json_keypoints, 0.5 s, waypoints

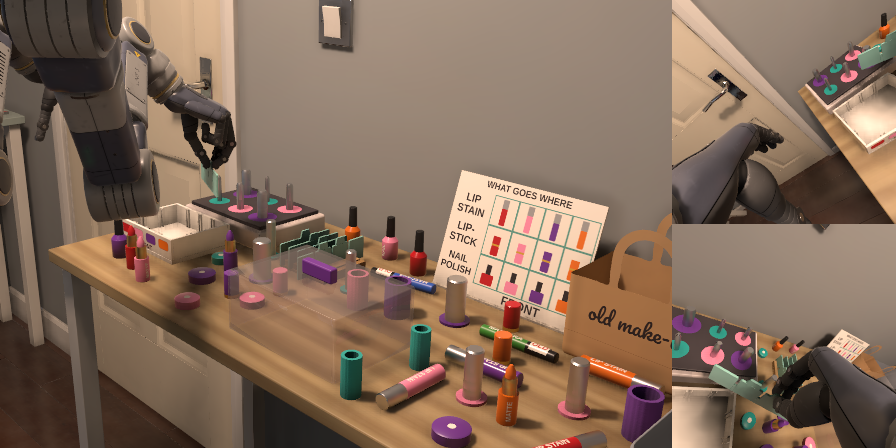R 476 71 178, 6 -5 -100, 87 -49 8, 0, tips 15 40 124, 23 53 125, 6 53 125, -10 42 56, -22 41 51. L 382 379 192, 0 0 -100, -100 0 0, 96, tips 15 12 123, 21 -106 124, 4 -106 125, -13 -107 122, -28 -104 102. Base. Camera -341 -1016 539, 68 65 -33, 70 -72 2
{"right": {"points": [468.4, 77.3, 297.6, 467.4, 76.3, 177.2, 484.8, 66.6, 178.8], "thumb": [15.0, 40.0, 123.9], "index": [22.9, 52.5, 125.5], "middle": [5.5, 53.3, 124.9], "ring": [-10.1, 42.4, 56.1], "little": [-21.9, 41.3, 51.1]}, "left": {"points": [382.5, 379.0, 311.6, 324.2, 379.0, 191.7, 440.2, 379.0, 191.4], "thumb": [15.0, 12.0, 123.1], "index": [21.1, -105.7, 124.2], "middle": [4.0, -106.2, 125.3], "ring": [-12.5, -106.9, 121.5], "little": [-28.1, -104.4, 102.2]}, "base": [0.0, 0.0, 0.000]}

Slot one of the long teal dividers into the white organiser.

{"right": {"points": [436.9, 150.2, 270.9, 437.7, 147.1, 150.5, 457.6, 144.5, 152.4], "thumb": [17.2, 55.2, 117.3], "index": [21.4, 43.9, 122.1], "middle": [6.0, 47.2, 121.2], "ring": [-10.6, 41.9, 56.1], "little": [-21.1, 40.5, 51.9]}, "left": {"points": [382.4, 378.5, 311.7, 324.2, 378.7, 191.8, 440.2, 378.8, 191.6]}, "base": [-0.5, 0.0, 0.000]}
